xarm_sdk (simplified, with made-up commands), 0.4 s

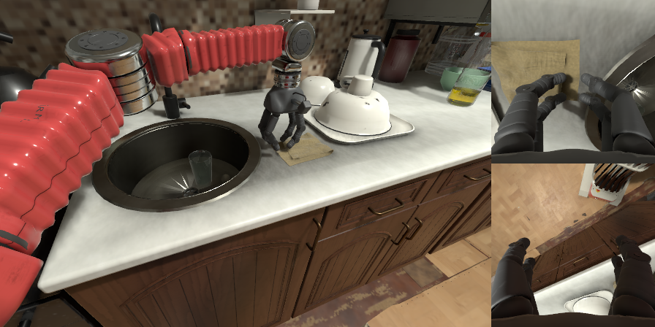R 460 -255 1062, 0 0 -100, -26 96 0, 126, tips 18 -74 147, 18 74 147, -18 74 147, -18 -74 146. L 662 161 892, -1 0 -100, -71 70 0, 21, tips 18 19 146, 18 -18 147, -18 -19 147, -18 19 147. Camera 169 36 1183, 74 34 -59, 42 -91 0
right.set_servo_cartesian([460.4, -255.3, 1061.9, 180.0, -0.2, -164.7])
right.set_gripper_position(850)
right.move_thumb(18.4, -74.2, 146.5)
right.move_index(18.4, 73.7, 146.7)
right.move_middle(-18.4, 73.7, 146.7)
right.move_ring(-18.4, -74.2, 146.5)
left.set_servo_cartesian([662.4, 160.8, 891.5, 179.7, -0.4, -134.5])
left.set_gripper_position(143)
left.move_thumb(18.4, 18.9, 146.5)
left.move_index(18.4, -18.4, 146.7)
left.move_middle(-18.4, -18.7, 146.6)
left.move_ring(-18.4, 18.5, 146.8)

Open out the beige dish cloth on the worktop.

right.set_servo_cartesian([460.5, -255.3, 1061.9, 180.0, -0.3, -164.7])
right.move_thumb(18.4, -73.8, 146.7)
right.move_ring(-18.4, -73.6, 146.7)
left.set_servo_cartesian([662.8, 161.4, 873.7, 180.1, -0.9, -134.4])
left.set_gripper_position(144)
left.move_thumb(18.3, 19.1, 146.5)
left.move_index(18.4, -18.3, 146.8)
left.move_middle(-18.4, -18.5, 146.6)
left.move_ring(-18.4, 19.2, 146.8)
